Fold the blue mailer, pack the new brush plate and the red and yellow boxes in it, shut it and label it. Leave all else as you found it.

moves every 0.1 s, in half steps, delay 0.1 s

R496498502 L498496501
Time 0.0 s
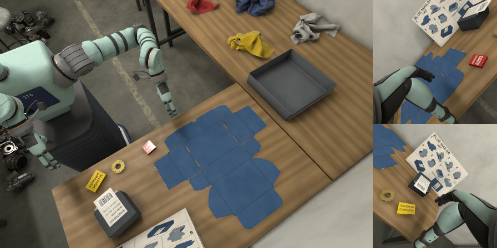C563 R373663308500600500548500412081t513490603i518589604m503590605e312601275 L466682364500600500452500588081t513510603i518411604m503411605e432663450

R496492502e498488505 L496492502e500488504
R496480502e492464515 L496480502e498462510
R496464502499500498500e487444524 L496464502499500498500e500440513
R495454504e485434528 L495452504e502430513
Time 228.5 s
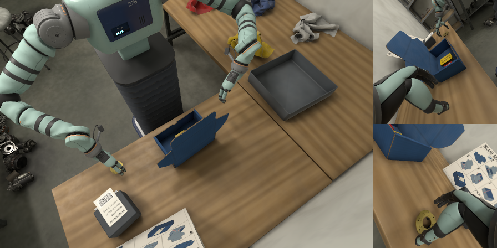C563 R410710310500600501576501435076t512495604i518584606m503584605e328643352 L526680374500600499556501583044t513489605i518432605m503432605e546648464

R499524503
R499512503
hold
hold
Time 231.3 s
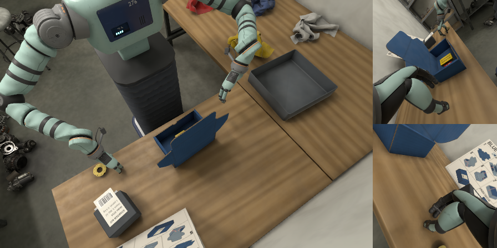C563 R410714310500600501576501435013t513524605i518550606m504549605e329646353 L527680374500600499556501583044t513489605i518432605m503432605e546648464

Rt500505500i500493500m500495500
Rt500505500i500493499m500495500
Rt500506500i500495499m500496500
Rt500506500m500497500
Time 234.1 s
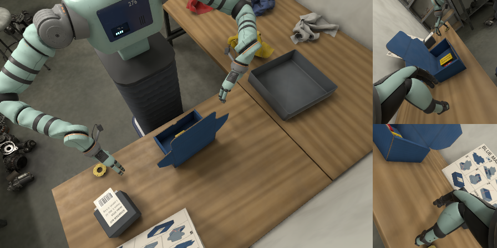C563 R410703310500600500576501435075t513495604i518580607m504584605e327638351 L527680374500600499556501583044t513489605i518432605m503432605e546648464

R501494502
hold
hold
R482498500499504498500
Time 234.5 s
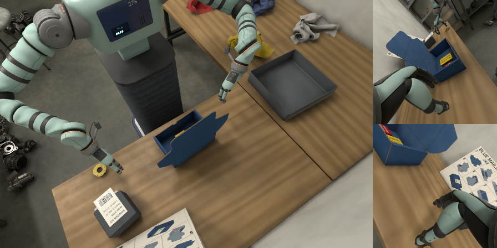C563 R410702310500600501576501435075t513495604i518580607m504584605e327638351 L526680374500600499556501583044t513489605i518432605m503432605e546648464

R458496496499512498500
R442496495500516500500
R436498496500518500500
R440498496500516500500
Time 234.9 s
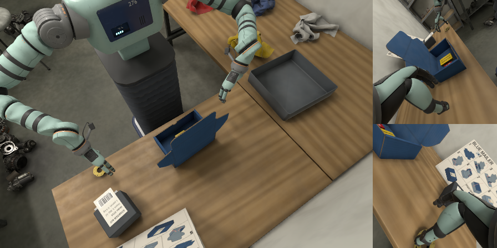C563 R399702309501600501569500427075t513495604i518580607m504584605e320632356 L526680374500600499556501583044t513489605i518432605m503432605e546648464

R452498497501514502500
R470498497499510503500
hold
R498496501
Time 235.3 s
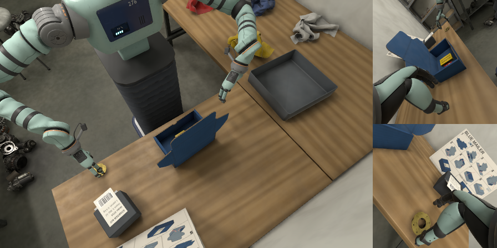C563 R392702308500600500563500423075t513495604i518580607m504584605e317629358 L526680374500600499556501583044t513489605i518432605m503432605e546648464

hold
hold
R498510501
R496530497
R496538497500502500500
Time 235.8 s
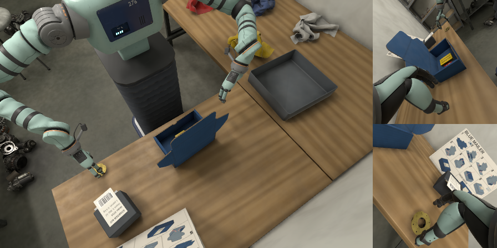C563 R392704307500600500563501423075t513495604i518580607m504584605e318631358 L526680374500600499556501583044t513489605i518432605m503432605e546648464

R497536499
R498530501
R499524503
R499516503
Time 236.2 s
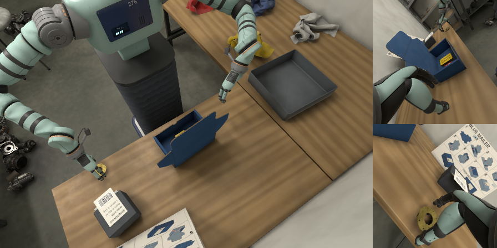C563 R391712307500600501563501422075t513495604i518580607m504584605e319637359 L526680374500600499556501583044t513489605i518432605m503432605e546648464

hold
R501498502
Rt500504500m500497500
Rt500506500i500502498m500495500
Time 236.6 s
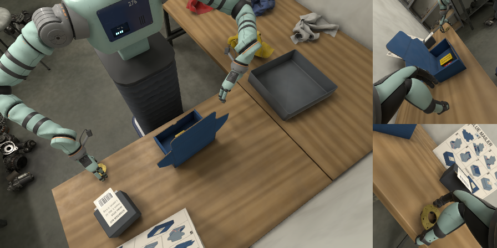C563 R391714307500600500563501422074t513496604i518580607m504583605e320638360 L526680374501600499556501583044t513489605i518432605m503432605e546648464

Ri500502498
Rt500505500i500503498m500495500
Rt500505500i500503498m500495500
Rt500505500i500503498m500495500
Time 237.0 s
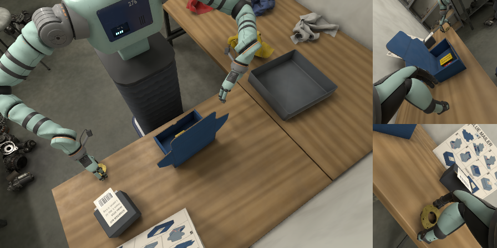C563 R391714307500600500563501422063t513503604i517579607m504577605e320638360 L526680374500600499556501583044t513489605i518432605m503432605e546648464

Rt500505500i500508498m500495500
Rt500505500m500495500
Rt500505500m500495500
Rt500505500m500495500
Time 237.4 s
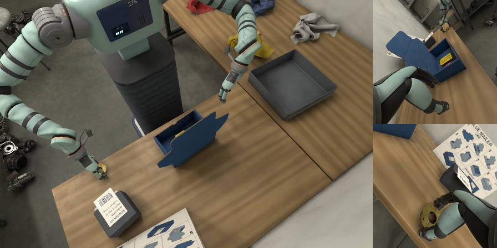C563 R391714307500600500563501422059t513507604i517586605m504572605e320638360 L526680374500600499556501583044t513489605i518432605m503432605e546648464

Rt500503500i500499500m500499500
Rt500507500i500495502m500498500
Rt500511499i500493502m500497499
Rm500496499
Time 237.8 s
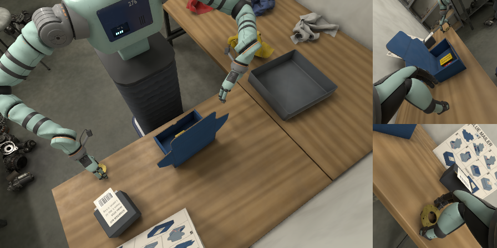C563 R391714307500600500563501422055t513510605i517583606m504573606e320638360 L526680374500600499556501583044t513489605i518432605m503432605e546648464

Ri500495501m500493499
hold
Rm500491499
Rt499508499m500490499
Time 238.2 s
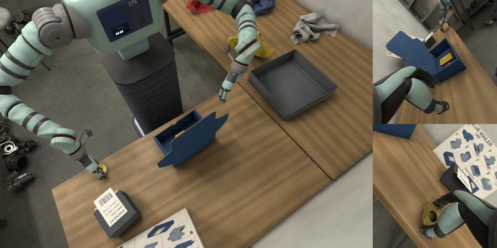C563 R391714307500600500563501422052t514511604i517578607m503573605e320638360 L526680374500600499556501583044t513489605i518432605m503432605e546648464

hold
R499494503
R498480501
R501468502
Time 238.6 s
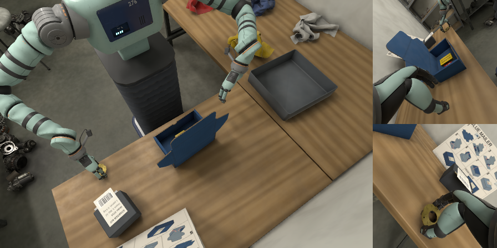C563 R391712307500600500563501422052t513511604i517578607m503573605e319637359 L526680374500600499556501583044t513489605i518432605m503432605e546648464

R512466505m501492499
R526468512
R547472519
R567474527
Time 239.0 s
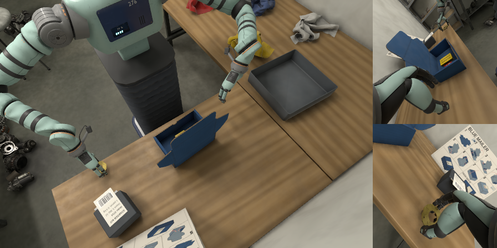C563 R397706309499600500563501422052t513511604i517578607m504573605e320637358 L526680374501600499556501583044t513489605i518432605m503432605e546648464

R578472531499502498500
R583472533
R586472536
R588470535
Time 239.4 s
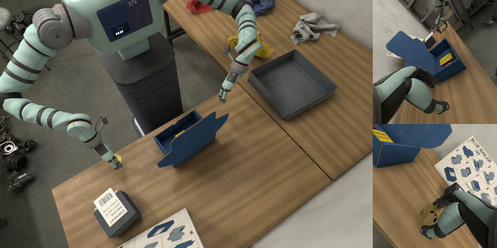C563 R416701316500600500562500421052t513511604i517578607m504573605e330648354 L526680374501600499556501583044t513489605i518432605m503432605e546648464

R586470534
R586470534500502500500
R584472535
R585472536
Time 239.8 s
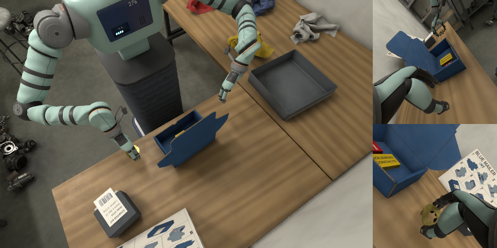C563 R435695323500600500561500421052t513511604i517578607m504573605e347658348 L527680374501600499556501583044t513489605i518432605m503432605e546648464

R585474536
R585476536t498508499
R586484536
R587496531500502500500e595516498
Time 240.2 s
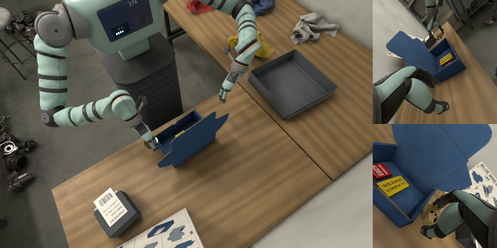C563 R455691331500600500561500421052t513511604i517578607m504573605e368664346 L527680374501600499556501583044t513489605i518432605m503432605e546648464

R579518521e580512503
R565540510501502497500e560510509
R538550497
R514550487499500498500
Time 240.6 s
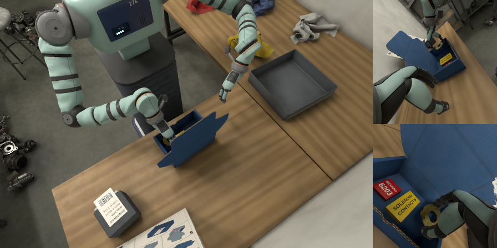C563 R470698333500600501560501420052t512511604i517578607m504573605e381666347 L527680374500600499556501583044t513489605i518432605m503432605e546648464

R500544487
R496538491
R495534494
R496532495
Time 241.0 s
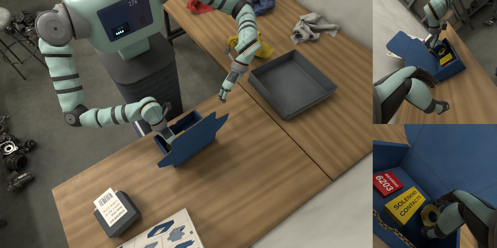C563 R470708331500600500560500420052t512511604i517578607m504573605e381668348 L527680374500600499556501583044t513489605i518432605m503432605e546648464

R496526497
R497520499
R497510499
hold
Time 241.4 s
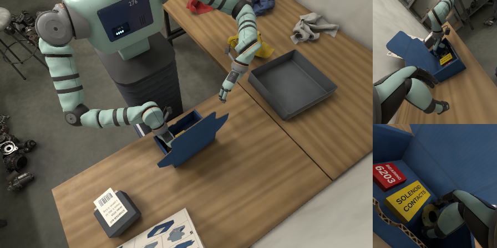C563 R470713330500600500560500420052t512511604i517578607m504573605e381669349 L527680374500600499556501583044t513489605i518432605m503432605e546648464

Rt500509500
hold
hold
hold
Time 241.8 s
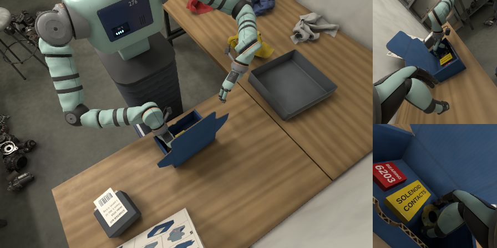C563 R470713330500600500560500420052t512511605i517578607m504573605e381669349 L527680374500600499556501583044t513489605i518432605m503432605e546648464

hold
R496496500
hold
hold
Rm500492499 L497496499
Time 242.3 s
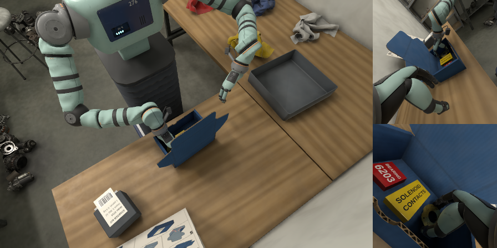C563 R470713330500600500560500420052t512511605i517578607m504573605e380669349 L527680374500600499556501583044t513489605i518432605m503432605e546648464

Rt500504500m500496500 L494486483496508500500
Rt500499500m500501500 L491476469494514501500
Ri500501500 L491474464492516502500
R498494501t500498500i500502500m500502500 L492476466491518500500
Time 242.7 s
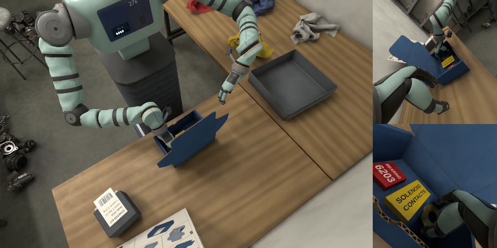C563 R470713330500600500560500420055t512509605i517578607m504574606e380668349 L526676369499600495563505578044t513489605i518432605m503432605e546648458

R498478501t500498500i500503500m500502500 L491478469489520501500
R498462501t500499500i500501500m500501500 L493480472489520501500
R495456498t500492500i500504499m500506500e499486485 L495482476489520501500
R493452495499494498500t500492500i500506499m500503500 L495482480489520501500i500501500
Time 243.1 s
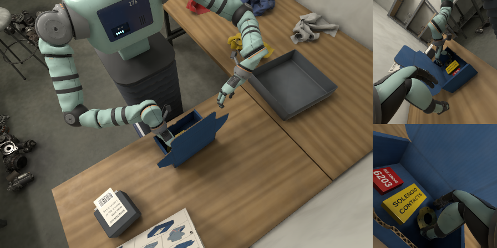C563 R469707329500600500560500420060t512507605i517581607m504577606e380667347 L525672362497599487574511566044t513489605i518432605m503432605e546648451

R490444489496484497500 L493484481489520501500
R485436483496474495500t500498499i500502499m500498499 L494486483490520503500
R483440484495470494500i500496499 L496486482492520502500
R484448486495468494500t501501500i500501500m500499500 L496486482491520500500
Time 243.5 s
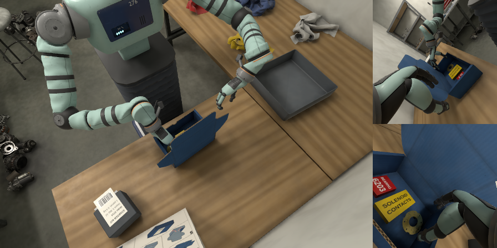C563 R467694326504600497573495432066t512501604i517582606m504577605e374660341 L524669357493598481583516553043t513489605i518433605m503432605e544648446

R486454485495466494500t501507501i500499500m500498500 L496486487489520501500
R487458486495466494500t500502500i500500499 L496486487489520501500
R488464488495466494500t500501500i500493499 L497488488489520501500
R489466487494466492500t500500499i500496498m500498500 L497490488489520501500t500499500m500501500
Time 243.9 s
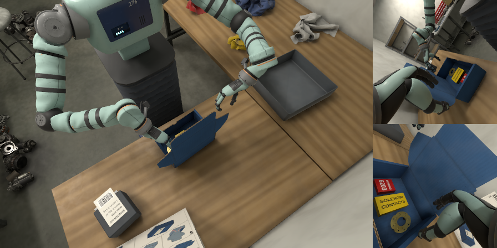C563 R464685323509599494588489453060t513504605i517578607m504576605e366652336 L523667353489596474590521538043t513489605i518433605m503432605e543647441

R490468489494466492500i500497498 L496490487489520501500
R490472489495468494500t500504500i500506499m500498500 L496490487491520500500
R491474487495468494500t500508500i500501501m500496500 L497490488491520500500
R493474486495466494500t500501500i500496500m500498500 L497492490490520503500
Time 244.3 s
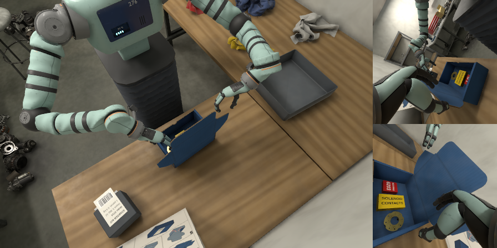C563 R463679320517598493596482478056t513508604i517579606m504573605e360644333 L522666350483594469595524521042t513488605i518433605m503433605e542646435

R494474487493466495500t500502500i500497500 L497492490490520503500
R497476488492466493500t500505500i500495500m500498500 L496492491491520500500
R497478488494466492500t500498500m499500500 L496492491489520501500
R496478487495466494500t500498500i500499499m500499500 L496494491489518501500
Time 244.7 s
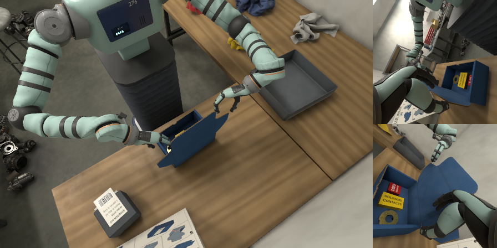C563 R462674317524597493597477504049t513511604i517573606m504571605e358638331 L521664347477591465596526504042t513488605i518433605m503433605e540644430

R496478487493466495500i500498499 L497494495496512500500
R496478487493466495500i501500500m500499500
R497480488494466492500i500498500
R499480489494466492500t500501500i500499500
